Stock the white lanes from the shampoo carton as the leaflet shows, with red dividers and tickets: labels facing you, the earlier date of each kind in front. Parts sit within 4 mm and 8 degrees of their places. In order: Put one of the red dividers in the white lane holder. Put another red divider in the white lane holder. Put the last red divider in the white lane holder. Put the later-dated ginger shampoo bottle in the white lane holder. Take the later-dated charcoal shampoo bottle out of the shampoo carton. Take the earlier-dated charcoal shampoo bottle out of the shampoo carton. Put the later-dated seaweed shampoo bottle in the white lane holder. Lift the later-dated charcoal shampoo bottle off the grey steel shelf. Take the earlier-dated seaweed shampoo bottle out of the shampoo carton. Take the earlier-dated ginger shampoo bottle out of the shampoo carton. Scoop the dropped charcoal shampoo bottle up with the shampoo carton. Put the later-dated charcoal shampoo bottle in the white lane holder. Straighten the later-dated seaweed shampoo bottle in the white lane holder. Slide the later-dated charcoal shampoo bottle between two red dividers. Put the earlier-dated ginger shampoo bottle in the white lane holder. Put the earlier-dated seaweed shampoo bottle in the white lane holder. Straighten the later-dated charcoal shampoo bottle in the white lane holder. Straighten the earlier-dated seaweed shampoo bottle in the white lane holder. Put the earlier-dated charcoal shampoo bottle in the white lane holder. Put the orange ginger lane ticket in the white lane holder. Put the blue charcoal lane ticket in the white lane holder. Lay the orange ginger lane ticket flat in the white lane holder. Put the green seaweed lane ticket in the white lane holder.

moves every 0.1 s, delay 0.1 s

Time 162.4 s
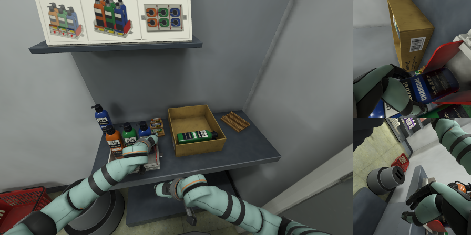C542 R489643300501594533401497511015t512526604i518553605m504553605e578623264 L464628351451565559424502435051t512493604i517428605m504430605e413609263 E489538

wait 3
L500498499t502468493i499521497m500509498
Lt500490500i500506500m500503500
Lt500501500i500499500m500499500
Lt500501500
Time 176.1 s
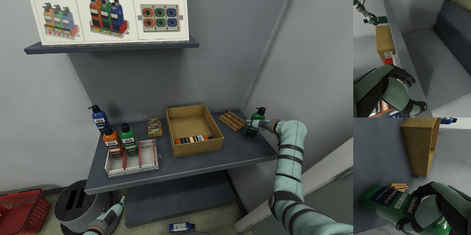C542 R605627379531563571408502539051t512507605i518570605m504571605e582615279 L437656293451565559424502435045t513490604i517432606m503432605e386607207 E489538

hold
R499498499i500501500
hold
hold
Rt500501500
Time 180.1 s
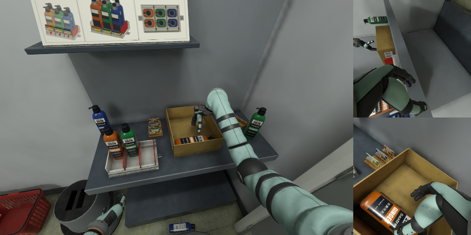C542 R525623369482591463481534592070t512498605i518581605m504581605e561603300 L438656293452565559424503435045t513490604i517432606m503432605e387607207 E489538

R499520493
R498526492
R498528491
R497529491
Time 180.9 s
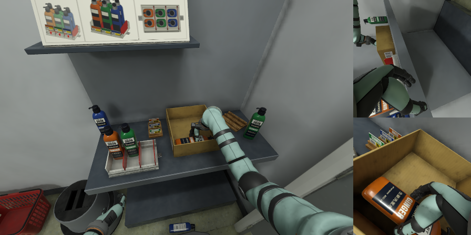C542 R523643364482591463481534592065t512500605i518578605m504578605e562611291 L438656293452565559424503435045t513490604i517432606m503432605e387607207 E489538

R501501498501501501500t500504500i500495500m500495500
Rt500504500i499500500m500495500
R501498499500500500500t500507500i499495500m500498500
Rt501524498i499484499m500492499
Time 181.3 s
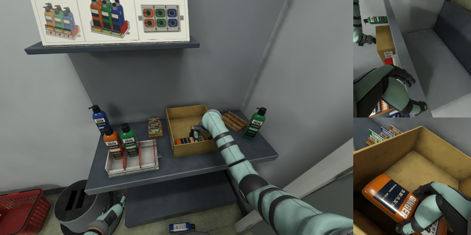C542 R523645363482591464482533593058t513504605i518575605m504575605e562612290 L438656293452565559424503435045t513490604i517432606m503432605e387607207 E489538

Rt503539492i499473497m500487498
Rt504543488i499471495m500484497
Rt504543487i499470494m500482497
Ri500469494
Rm500482496
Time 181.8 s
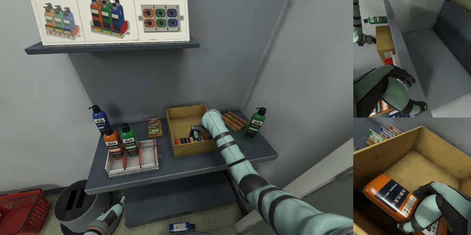C542 R523645363482591464481533593052t513508605i517573605m503573606e562612290 L438656293452565559424503435045t513490604i517432606m503432605e387607207 E489538

R500497500
R500490500
R500481499
R500469499
R501459499
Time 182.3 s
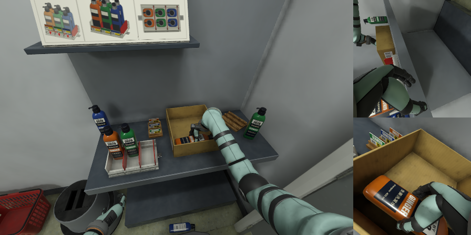C542 R523642363482591464481533593052t513508605i518573606m503573605e562612291 L437656293452565559424503435045t513490604i517432606m503432605e387607206 E489538

R502455499502498500500
R503456499505496501500
R511462497513491501500
R521468495520485501500e519508488
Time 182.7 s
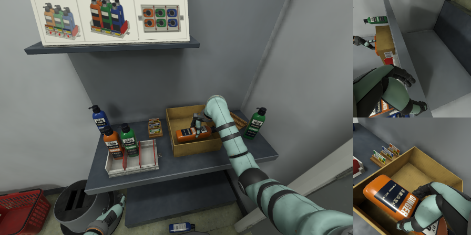C542 R524625363482593467479529593052t513508605i518573606m503573605e562608294 L438656293452565559424503435045t513490604i517432606m503432605e387607206 E489538

R528473492523483500500
R532476491525484498500
R535479491526485496500
R536482490526486495500
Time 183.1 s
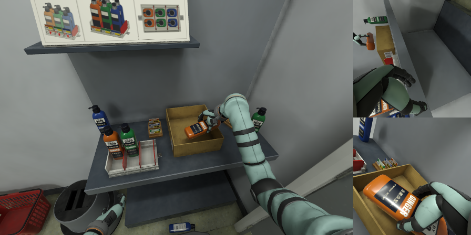C542 R535613361488599497457497590052t513508605i519572606m503573605e573613287 L437656293452565559424503435045t513490604i517432606m503432605e387607206 E489538

R537485489526487494500
R537488488526489492500e519512465
R537491488525491490500e514511464
R537494488524492488500e514509463
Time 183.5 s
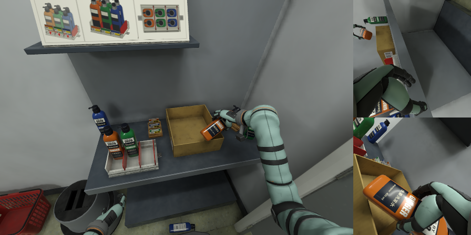C542 R551607358494593535439469573052t513508605i519572606m503573605e584618272 L437656293452565559424503435045t513490604i517432606m503432605e386607207 E489538

R537497488522493485500e512507464
R536501488521494483500
R535505489519495481500
R535508490517496479500
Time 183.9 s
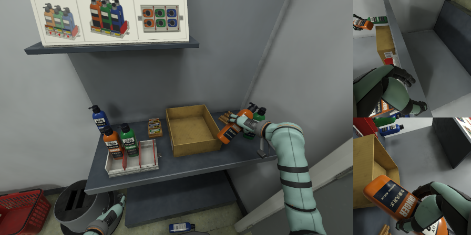C542 R568606355506576565424462553052t514508605i519572606m503573605e589621256 L437656293452565559424503435045t513490604i517432606m503432605e386607207 E489538

R535511491515496478500t502542486m501483496e506501473
R534513493513496478500e504500477
R532513496512497479500
R530513497511497481500
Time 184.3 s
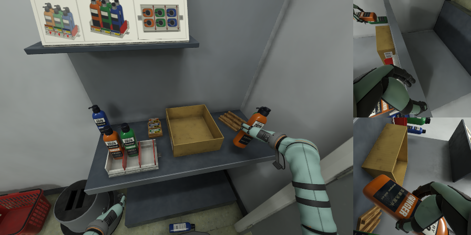C542 R584611352522554581411477540052t514508605i519572606m504573605e592621244 L437656293452565559424503435045t513490604i517432606m503432605e386607207 E489538

R527514498510497483500
R524513500510497484500
R518512501509497487500e498501496
R511510501507498491500e495503500
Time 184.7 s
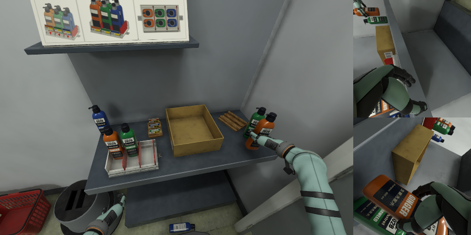C542 R597617352530533590406496533052t514508604i519572606m505573605e594620238 L437656293451565559424502435045t513490604i517432606m503432605e386607207 E489538

R505505501503499495500e496502501
Re499500501
hold
R499497498
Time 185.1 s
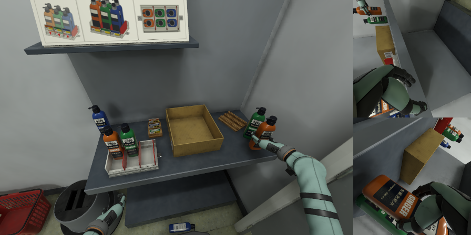C542 R600621353530525592405502531052t514508604i519572606m505573605e593621238 L437656293451565559424502435045t513490604i517432606m503432605e386607207 E489538

hold
hold
R499497499
R498496499
hold
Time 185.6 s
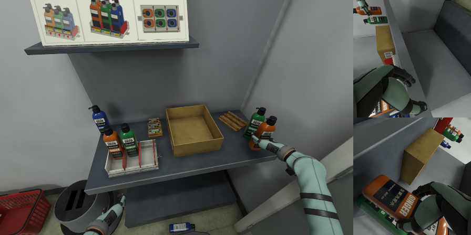C542 R600621353530525592405502531052t514508604i519572606m505573605e593621238 L437656293451565559424502435045t513490604i517432606m503432605e386607207 E489538

hold
hold
R500500503499501501500
R500504506497502503500
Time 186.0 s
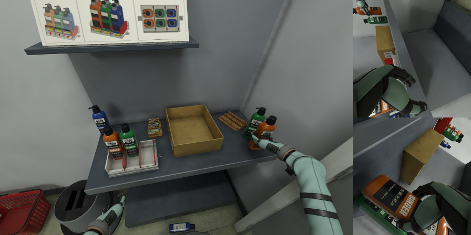C542 R600621354531525592405502531052t514508604i519572606m505573605e593621238 L437656293451565559424502435045t513490604i517432606m503432605e386607207 E489538

R499508505
R499511502
R499509499t501542487
R499506498
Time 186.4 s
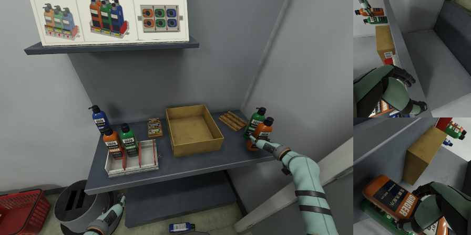C542 R600626356531528591405500533052t514508604i519572606m505573605e592622240 L437656293451565559424502435045t513490604i517432606m503431605e386607207 E489538

R499502498
hold
hold
R500498499t501533493i498477497m500487498
Rt500512500i499492500m500496500
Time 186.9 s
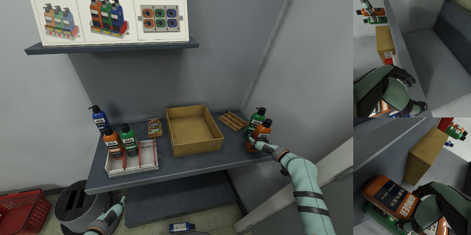C542 R600628356531528591405500533052t513508604i519572606m505573605e591622240 L437656293451565559424502435045t513490604i517432606m503432605e386607207 E489538

Rt500499500i500501500m500501500
hold
Rt499508500i498501500m499500500
Rt499521498i498491500m499494499
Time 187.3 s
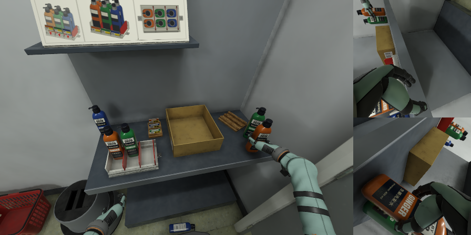C542 R600628356531528591405500533057t514505605i519574606m505575606e591622240 L437656293451565559424502435045t513490604i517432606m503432605e386607207 E489538

Rt501534493i498480498m499488498
Rt503545484i499470494m499481496
Ri499470494
Rt501523496i500485499m500491499
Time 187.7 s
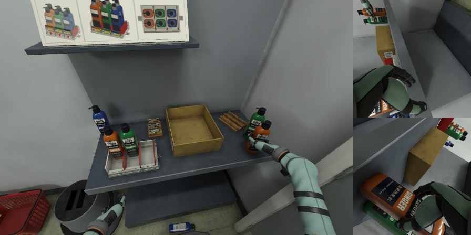C542 R600628356531528591405500533051t514510605i518573606m504575605e591622240 L437656293451565559424503435045t513490604i517432606m503431605e386607207 E489538

Rt500498500i500501500m501501500
Rt500498500i500502500m501502500
Rt500498500i500502500m500502500
R499498498t500498500i500502500m500502500
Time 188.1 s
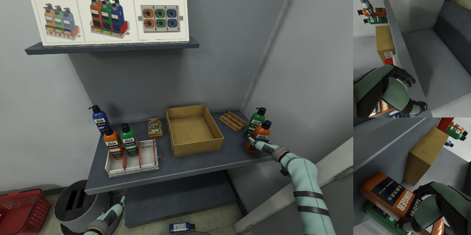C542 R600627356531528591405500533056t514507605i518576605m504577605e591622240 L437656293451565559424503435045t513490604i517432606m503432605e387607207 E489538

hold
R499497496t500499500
R497497492i500499500m500499500
R495495485t500496500i500501500m499500500
